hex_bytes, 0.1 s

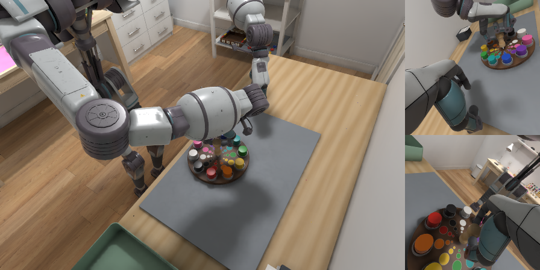R -6 755 593, -1 100 0, -97 -1 23, 14, tips 24 34 133, 27 82 135, 9 55 79. L 172 729 816, 0 100 0, -10 0 99, 28, tips 24 -25 133, 25 -91 135, 9 -55 92. Base. Camera 846, -6 76 65, 100 8 0

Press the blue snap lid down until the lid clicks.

7FB7FF82E800800800FFF800800800800800800800800800800800800800800800C2F800800800800800800800800800800800800
